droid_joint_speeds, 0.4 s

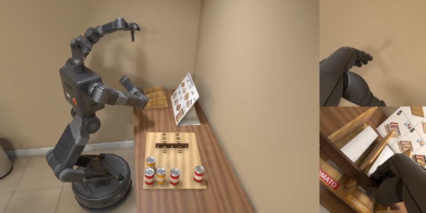R joints 61 6 -78 92 19 -109 94, 477 14 851, 2 -8 -100, 91 -41 5, 0, tips 15 40 124, 19 55 126, 3 54 125, -12 52 121, -28 50 109. L joints 129 18 -83 83 54 -105 73, 548 111 1367, 45 21 -87, -79 -36 -50, 96, tips 15 12 123, 21 -106 124, 4 -106 125, -13 -107 122, -28 -104 102. Torso joints 294. Base. Camera -477 -1281 1843, 56 61 -56, 74 -68 1

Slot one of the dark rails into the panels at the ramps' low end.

[-0.02, 0.00, -0.01, -0.02, -0.02, 0.02, 0.01, 1.00, 0.000, 0.000, 0.000, 0.001, -0.003, -0.002, 0.000, 0.000, 0.000, 0.000, 0.000, 0.000, -0.003, -0.001, 0.001, 0.00, 0.00, 0.00, 0.00, 0.00, 0.00, 0.00, 0.00, 0.000, 0.000, 0.000, 0.000, 0.000, 0.000, 0.000, 0.000, 0.000, 0.000, 0.000, 0.000, 0.000, 0.000, 0.000, 0.000, 0.000, 0.000, 0.000]
